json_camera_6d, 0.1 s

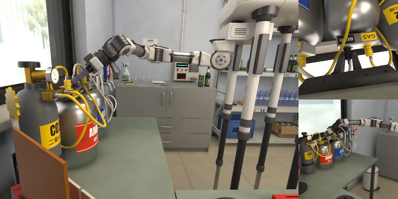R -287 -76 657, -78 62 -4, 24 24 -94, 20. Base. Camera 390, 3 -98 -22
{"arm": {"position": [-0.287, -0.076, 0.657], "rotation": [0.578, 0.745, 0.332, 0.237, 0.236, -0.942], "gripper": 0.020}, "base": [0.000, 0.000, 0.000]}

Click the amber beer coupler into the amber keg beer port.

{"arm": {"position": [-0.287, -0.076, 0.657], "rotation": [0.577, 0.746, 0.333, 0.237, 0.238, -0.942], "gripper": 0.044}, "base": [0.000, 0.000, 0.000]}
